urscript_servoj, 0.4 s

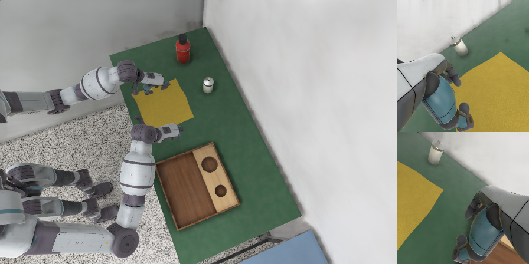R joints 47 23 -54 107 14 -89 55, 649 6 112, -2 -1 -100, 100 1 -2, 28, tips 24 25 133, 25 91 135, 8 54 93. L joints 25 23 -7 107 18 -83 13, 676 289 109, -1 0 -100, -100 -1 1, 27, tips 24 -25 133, 25 -91 135, 8 -54 93. Torso joints 557. Base. Camera 577 -435 1387, 16 31 -94, 92 -38 4
servoj([0.8128, 0.4039, -0.9386, 1.8661, 0.2500, -1.5465, 0.9553]) # right
rq_move(196) # right
set_thumb([0.024, 0.025, 0.133]) # right
set_index([0.025, 0.091, 0.135]) # right
set_middle([0.008, 0.054, 0.093]) # right
servoj([0.4343, 0.3943, -0.1163, 1.8673, 0.3156, -1.4426, 0.2259]) # left
rq_move(197) # left
set_thumb([0.024, -0.025, 0.133]) # left
set_index([0.025, -0.091, 0.135]) # left
set_middle([0.008, -0.054, 0.093]) # left
set_torso([0.557])
set_base([0.000, 0.000, 0.0000])

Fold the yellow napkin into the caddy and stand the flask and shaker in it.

servoj([0.8355, 0.2306, -1.0155, 1.6612, 0.1540, -1.4816, 0.9987]) # right
set_index([0.025, 0.091, 0.136]) # right
set_middle([0.008, 0.054, 0.094]) # right
servoj([0.3820, 0.4334, -0.0676, 1.8003, 0.3621, -1.3391, 0.1748]) # left
rq_move(196) # left
set_thumb([0.024, -0.024, 0.134]) # left
set_middle([0.008, -0.055, 0.093]) # left
